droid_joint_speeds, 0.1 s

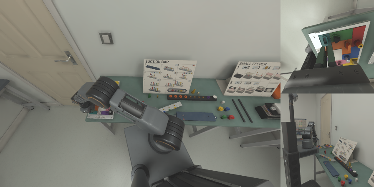R joints -49 59 77 0 44 -20, 420 412 60, 0 0 -100, 93 -37 0, 7. Torso joints 571. Base. Camera 7 146 785, 52 -16 -84, -30 -95 0

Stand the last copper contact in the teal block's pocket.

[-0.02, 0.11, -0.20, 0.00, 0.09, 0.02, 1.00, 0.000, 0.000, 0.000, 0.00]
